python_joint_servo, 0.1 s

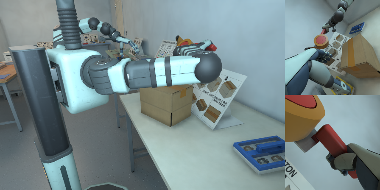R joints 100 57 85 114 10 69 -80, 640 -249 1141, 80 -20 -56, 55 -12 83, 0, tips 30 55 85, 16 28 67, 5 27 63, -8 26 62. L joints 155 64 56 127 38 -23 -62, 416 139 1130, 15 -22 -96, -54 80 -26, 81, tips 13 10 103, 17 -89 104, 3 -89 106, -10 -90 102. Torso joints 705. Base. Camera -177 -697 1282, 58 72 -38, 76 -64 -5
right.servo_j([1.746, 0.991, 1.481, 1.983, 0.167, 1.211, -1.404])
right.gripper.move(0.000)
right.move_thumb(0.030, 0.055, 0.085)
right.move_index(0.016, 0.028, 0.067)
right.move_middle(0.005, 0.027, 0.063)
right.move_ring(-0.008, 0.026, 0.062)
left.servo_j([2.702, 1.115, 0.971, 2.219, 0.667, -0.398, -1.089])
left.gripper.move(0.081)
left.move_thumb(0.013, 0.010, 0.103)
left.move_index(0.017, -0.089, 0.104)
left.move_middle(0.003, -0.089, 0.106)
left.move_ring(-0.010, -0.090, 0.102)
torso.move(0.705)
base.move(0.000, 0.000, 0.000)

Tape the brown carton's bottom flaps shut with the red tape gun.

right.servo_j([1.730, 0.993, 1.510, 1.985, 0.194, 1.211, -1.382])
right.move_thumb(0.028, 0.066, 0.076)
right.move_index(0.018, 0.037, 0.042)
right.move_middle(0.004, 0.043, 0.053)
right.move_ring(-0.008, 0.036, 0.038)
left.servo_j([2.704, 1.118, 0.972, 2.221, 0.668, -0.398, -1.089])
left.gripper.move(0.080)
left.move_thumb(0.013, 0.010, 0.104)
left.move_middle(0.003, -0.090, 0.106)
left.move_ring(-0.011, -0.091, 0.102)
base.move(0.003, 0.003, -0.099)
